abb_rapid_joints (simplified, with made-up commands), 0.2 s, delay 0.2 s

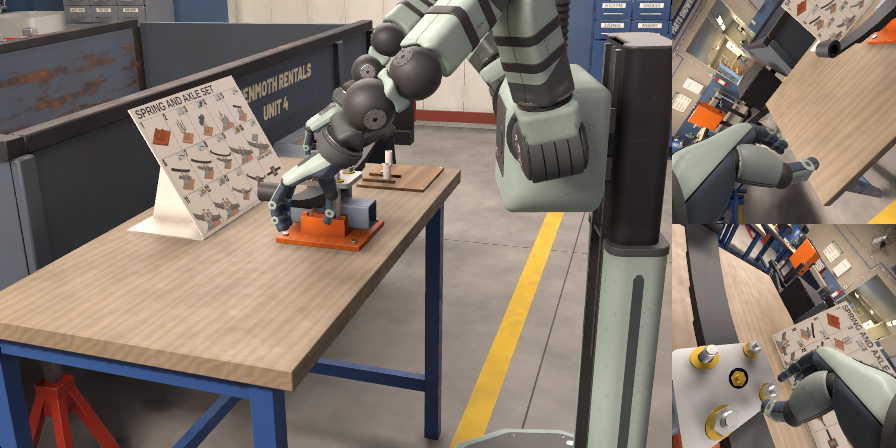R joints 145 33 48 126 49 6 -13, 477 -139 950, 3 0 -100, 98 17 3, 18, tips 13 18 104, 13 60 105, 5 37 60, -8 34 54. L joints 168 10 -44 116 -36 -22 -37, 433 380 998, 0 0 -100, -97 25 0, 40, tips 37 -22 103, 17 -75 105, 6 -75 107, -11 -74 102. Torso joints 634. Base. Camera 278 1467 1388, 10 -94 -34, -99 -10 -3
T_ROB_R: MoveAbsJ [145.3,33.4,47.8,126.0,49.1,6.1,-13.3], v10, fine, tool0;
T_ROB_R: g_MoveTo 17.7;
T_ROB_R: Set_thumb [12.5,18.3,104.5];
T_ROB_R: Set_index [12.9,60.2,105.2];
T_ROB_R: Set_middle [5.0,37.0,59.8];
T_ROB_R: Set_ring [-8.3,34.0,53.6];
T_ROB_L: MoveAbsJ [167.6,9.8,-44.2,116.4,-36.2,-22.0,-37.4], v10, fine, tool0;
T_ROB_L: g_MoveTo 40.1;
T_ROB_L: Set_thumb [36.6,-22.0,103.0];
T_ROB_L: Set_index [16.6,-74.8,105.2];
T_ROB_L: Set_middle [5.7,-74.5,106.8];
T_ROB_L: Set_ring [-11.3,-74.1,102.5];
Set_torso [633.7];
Set_base [0.0,0.0,0.0];

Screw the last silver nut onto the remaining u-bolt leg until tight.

T_ROB_R: MoveAbsJ [149.8,36.3,47.2,124.8,50.8,1.1,-15.6], v100, fine, tool0;
T_ROB_R: g_MoveTo 16.8;
T_ROB_R: Set_thumb [12.5,18.8,104.4];
T_ROB_R: Set_index [12.8,60.2,105.4];
T_ROB_R: Set_middle [5.1,36.9,62.4];
T_ROB_R: Set_ring [-8.4,34.1,54.9];
T_ROB_L: MoveAbsJ [167.6,9.7,-44.1,116.4,-36.2,-22.0,-37.4], v10, fine, tool0;
T_ROB_L: g_MoveTo 39.9;
T_ROB_L: Set_thumb [36.7,-21.9,102.9];
T_ROB_L: Set_index [16.2,-74.0,105.1];
T_ROB_L: Set_middle [6.0,-73.6,106.6];
T_ROB_L: Set_ring [-11.2,-74.7,102.5];
Set_base [0.0,-0.1,0.0];
